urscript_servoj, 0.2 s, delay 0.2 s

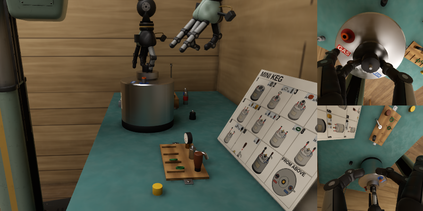R joints 113 51 -120 95 -72 25 -66, 534 -302 340, -8 20 -98, -94 -33 1, 23, tips 0 -21 129, 23 102 129, 0 19 131, -23 103 129. L joints 116 -1 -130 110 -45 12 -60, 428 -6 254, 0 0 -100, 25 -97 0, 38, tips 0 29 145, 23 -78 145, 0 -26 146, -23 -78 145. Torso joints 825. Base. Camera 177 -1038 388, 27 92 -28, 96 -28 0
servoj([1.9745, 0.8860, -2.0976, 1.6600, -1.2543, 0.4340, -1.1485]) # right
rq_move(209) # right
set_thumb([0.000, -0.021, 0.129]) # right
set_index([0.023, 0.102, 0.129]) # right
set_middle([0.000, 0.019, 0.131]) # right
set_ring([-0.023, 0.103, 0.129]) # right
servoj([2.0223, -0.0090, -2.2720, 1.9179, -0.7790, 0.2078, -1.0425]) # left
rq_move(179) # left
set_thumb([0.000, 0.029, 0.145]) # left
set_index([0.023, -0.078, 0.145]) # left
set_middle([0.000, -0.026, 0.146]) # left
set_ring([-0.023, -0.078, 0.145]) # left
set_torso([0.825])
set_base([0.000, 0.000, 0.0000])

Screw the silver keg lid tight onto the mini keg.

servoj([1.9731, 0.8854, -2.0979, 1.6588, -1.2529, 0.4336, -1.1490]) # right
set_index([0.023, 0.103, 0.130]) # right
set_middle([0.000, 0.020, 0.131]) # right
set_ring([-0.023, 0.102, 0.130]) # right
servoj([2.0249, -0.0142, -2.2793, 1.9146, -0.7680, 0.2073, -1.8770]) # left
rq_move(209) # left
set_thumb([0.000, 0.013, 0.140]) # left
set_middle([0.000, -0.003, 0.138]) # left
set_torso([0.826])
